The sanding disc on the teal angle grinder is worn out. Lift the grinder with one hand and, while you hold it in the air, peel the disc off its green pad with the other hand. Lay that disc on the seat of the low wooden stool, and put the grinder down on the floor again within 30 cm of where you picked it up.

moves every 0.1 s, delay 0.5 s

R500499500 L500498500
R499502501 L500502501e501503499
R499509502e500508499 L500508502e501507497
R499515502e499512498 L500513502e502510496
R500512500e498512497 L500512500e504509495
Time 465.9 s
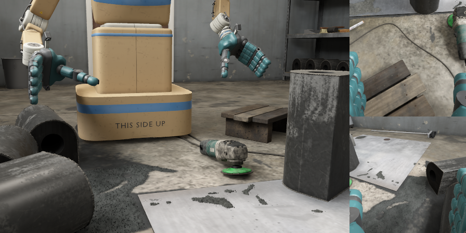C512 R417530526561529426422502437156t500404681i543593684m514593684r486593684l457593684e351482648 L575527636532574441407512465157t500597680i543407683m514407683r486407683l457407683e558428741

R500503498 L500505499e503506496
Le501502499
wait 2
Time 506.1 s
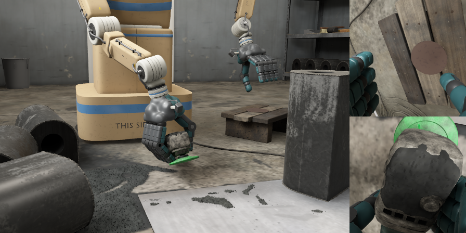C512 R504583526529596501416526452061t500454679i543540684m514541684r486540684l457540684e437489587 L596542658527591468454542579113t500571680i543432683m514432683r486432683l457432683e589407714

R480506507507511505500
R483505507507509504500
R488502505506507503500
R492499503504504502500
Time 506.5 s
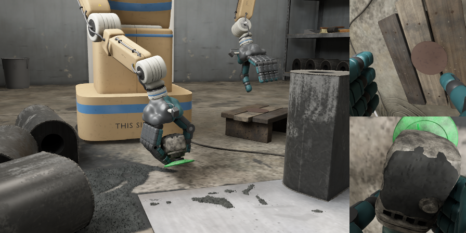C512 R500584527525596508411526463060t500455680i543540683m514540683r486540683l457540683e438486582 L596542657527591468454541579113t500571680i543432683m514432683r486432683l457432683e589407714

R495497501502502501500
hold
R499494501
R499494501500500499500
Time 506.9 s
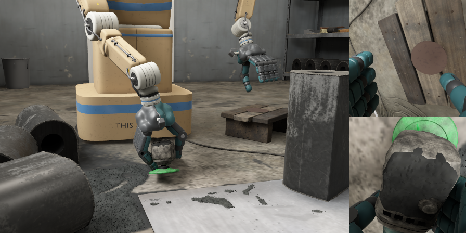C512 R493589529520597514405523479060t500455680i543540683m514540683r486540683l457540683e437484578 L596542658527591468454541579113t500571680i543432683m514432683r486432683l457432683e589407714

R499494501499500499500
hold
hold
hold
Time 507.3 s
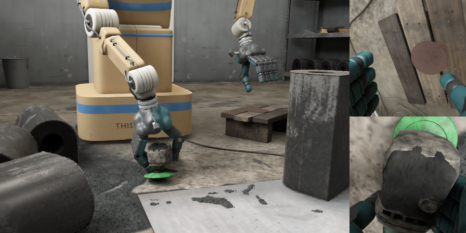C512 R492591530519597516404522483060t500455680i543540683m514540683r486540683l457540683e437483577 L596542658527591468454541579113t500571680i543432683m514432683r486432683l457432683e589407714

R499498500499500499500t500514497i500495499m500495499r500494499l500494499
Rt500501500i500499500m500499500r500499500l500499500
R497495500t500499500i500501500m500501500r500501500l500501500
Rt500499500i500501500m500502500r500501500l500501500
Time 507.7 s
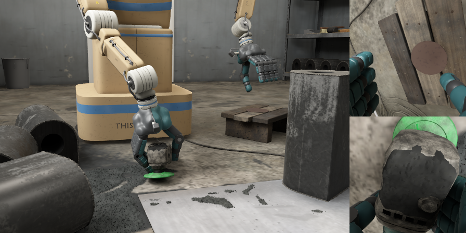C512 R491591530520597516404523483059t500455680i543540683m514540683r486540683l457540683e436484578 L596542658527591468454541579113t500571680i543432683m514432683r486432683l457432683e589407714

R496494500t500499500i500502500m500502500r500502500l500502500
R496495500t500499500i500502500m500502500r500502500l500502500
R496496501t500494500i500508500m500509500r500508500l500508500
R497496501t500486500i500513500m500516500r500513500l500513500
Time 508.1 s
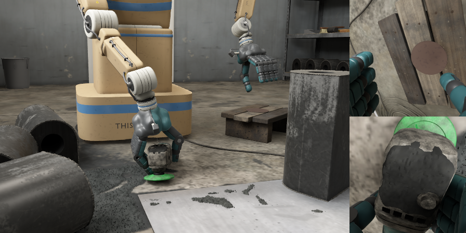C512 R491591530521597515404523483063t500453680i543542684m514542684r486542684l457542684e436484578 L596542658527591468454541579113t500571680i543432683m514432683r486432683l457432683e589407714

R496497501t500479500i500517500m500522499r500517500l500517500
Rt500479500i500518500m500519500r500518500l500518500
R497497501t500479499i500518499m500518499r500518499l500518499
R498495501t500488500i500512500r500512500l500512500
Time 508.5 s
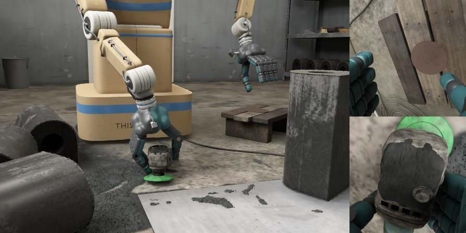C512 R491590529521597515404523483070t500450680i543546684m514546684r486546684l457546684e435485579 L596542658527591468454541579113t500571680i543432683m514432683r486432683l457432683e589407714

R497488500m500507500
R497479500t500498500i500503500r500503500l500503500
R496469500498499498500m500501500
R496463500497497496500
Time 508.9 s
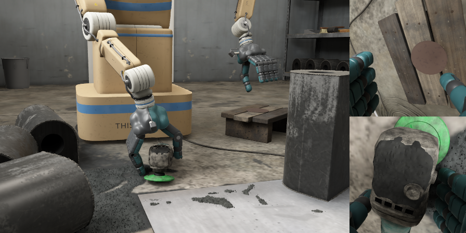C512 R490590529521597515404523483112t500429681i543567684m514567684r486567684l457567684e434486579 L596542658527591468454541579113t500571680i543432683m514432683r486432683l457432683e589407714

R494457500496496494500
R493455500494495491500
R492458501493493490500
R493463501493493490500
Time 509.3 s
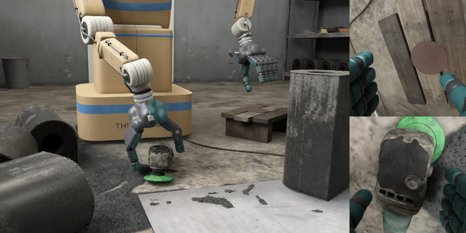C512 R488582529522597514405524482125t500423680i543574684m514574684r486574684l457574684e430491585 L596542658527591468454541579113t500571680i543432683m514432683r486432683l457432683e589407714

R495470500494494491500
R496478500495495492500
R498487500497497495500
hold
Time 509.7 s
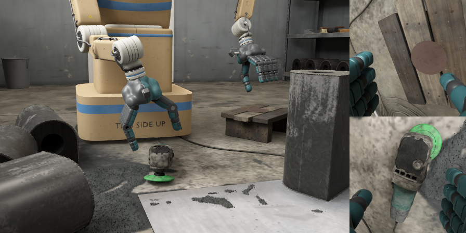C512 R485564529532595507409532472125t500423680i543574684m514574684r486574684l457574684e423498596 L596542658527591468454542579113t500571680i543432683m514432683r486432683l457432683e589407714

hold
hold
hold
hold
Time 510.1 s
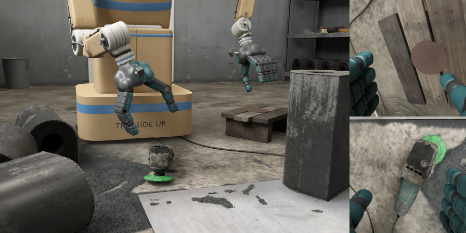C512 R484555529541591502415539464125t500423680i543574684m514574684r486574684l457574684e417500600 L596542658527591468454542579113t500571680i543432683m514432683r486432683l457432683e589407714

R500499500
R500501500
hold
R499499500
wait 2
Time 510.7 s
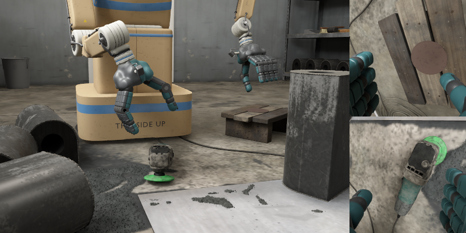C512 R484555529542591502416539464125t500423680i543574684m514574684r486574684l457574684e417500600 L596542658527591468454541579113t500571680i543432683m514432683r486432683l457432683e589407714

R500498500
hold
hold
hold
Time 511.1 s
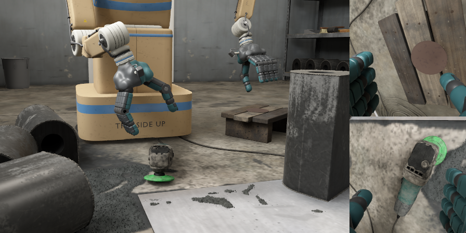C512 R484556529541591502416539464125t500423680i543574684m514574684r486574684l457574684e417500600 L596542658527591468454541579113t500571680i543432683m514432683r486432683l457432683e589407714

hold
hold
hold
hold
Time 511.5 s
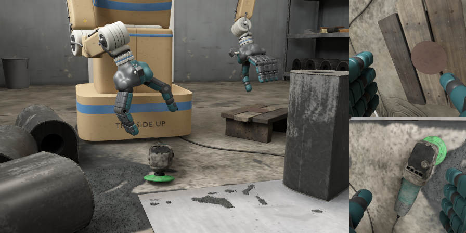C512 R484555529541591502416539464125t500423680i543574684m514574684r486574684l457574684e417500600 L596542658527591468454541579113t500571680i543432683m514432683r486432683l457432683e589407714

hold
hold
hold
hold
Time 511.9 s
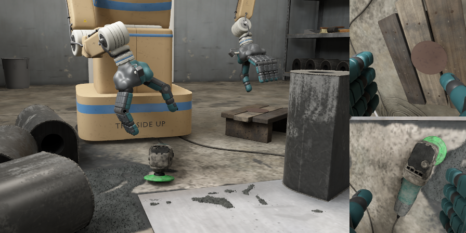C512 R484555529541591502416539464125t500423680i543574684m514574684r486574684l457574684e417500600 L596542658527591468454541579113t500571680i543432683m514432683r486432683l457432683e589407714

done
